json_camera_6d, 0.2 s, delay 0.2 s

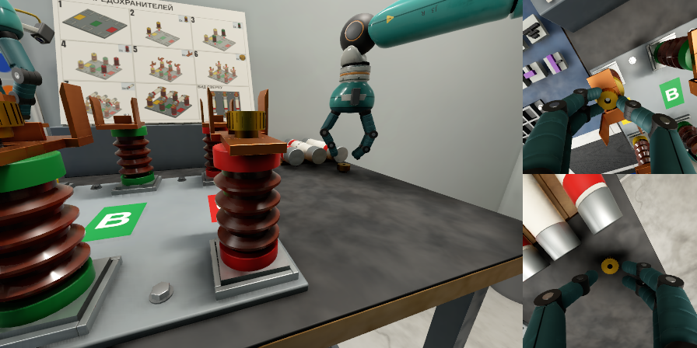R 197 -54 480, 0 96 29, 97 6 -22, 32, tips 0 -25 145, 12 24 147, -12 25 147. L -361 -95 295, 0 96 29, 98 6 -18, 15, tips 0 16 145, 12 -18 146, -12 -15 145. Base. Camera 142, 0 -96 -29
{"right": {"position": [0.197, -0.054, 0.480], "rotation": [0.228, -0.287, 0.930, 0.974, 0.064, -0.219], "gripper": 0.032, "thumb": [0.000, -0.025, 0.145], "index": [0.012, 0.024, 0.147], "middle": [-0.012, 0.025, 0.147]}, "left": {"position": [-0.361, -0.095, 0.295], "rotation": [0.189, -0.282, 0.941, 0.982, 0.055, -0.181], "gripper": 0.015, "thumb": [0.000, 0.016, 0.145], "index": [0.012, -0.018, 0.146], "middle": [-0.012, -0.015, 0.145]}, "base": [0.000, 0.000, 0.000]}

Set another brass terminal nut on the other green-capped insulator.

{"right": {"position": [0.197, -0.054, 0.481], "rotation": [0.227, -0.292, 0.929, 0.974, 0.065, -0.218], "gripper": 0.033, "thumb": [0.000, -0.025, 0.145], "index": [0.012, 0.024, 0.147], "middle": [-0.012, 0.025, 0.147]}, "left": {"position": [-0.361, -0.095, 0.296], "rotation": [0.224, -0.279, 0.934, 0.975, 0.065, -0.214], "gripper": 0.001, "thumb": [0.000, -0.013, 0.129], "index": [0.012, 0.008, 0.134], "middle": [-0.012, 0.004, 0.137]}, "base": [0.000, 0.000, 0.000]}
